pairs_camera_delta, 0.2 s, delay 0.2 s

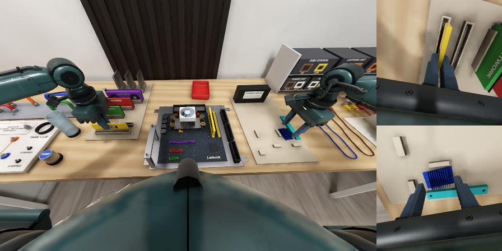R 399 9 488, 0 64 77, -15 -76 63, 51. L -315 -1 483, 0 64 77, -2 -77 64, 6. Base. Head 0 50. Camera 427, 0 -64 -77

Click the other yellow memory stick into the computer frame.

R: position x=+0 y=+0 z=+0 rotation rx=-0.1 ry=+0.0 rz=+0.1 | L: position x=+63 y=-41 z=-37 rotation rx=-0.3 ry=+8.4 rz=+10.0 grip=-6
